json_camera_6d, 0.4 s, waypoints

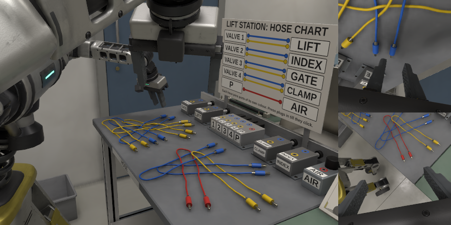R 12 -51 483, 4 63 77, 99 10 -13, 100. L -38 -39 1203, 26 76 60, -77 -21 61, 30. Base. Camera 431, 0 -94 -33
{"right": {"position": [0.012, -0.051, 0.483], "rotation": [0.161, -0.769, 0.619, 0.986, 0.102, -0.130], "gripper": 0.100}, "left": {"position": [-0.038, -0.039, 1.203], "rotation": [-0.586, 0.615, -0.527, -0.767, -0.213, 0.605], "gripper": 0.030}, "base": [0.000, 0.000, 0.000]}

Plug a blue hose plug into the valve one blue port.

{"right": {"position": [0.012, -0.051, 0.483], "rotation": [0.161, -0.769, 0.619, 0.986, 0.102, -0.130], "gripper": 0.100}, "left": {"position": [-0.026, 0.008, 1.223], "rotation": [-0.573, 0.619, -0.538, -0.780, -0.209, 0.590], "gripper": 0.030}, "base": [0.000, 0.000, 0.000]}
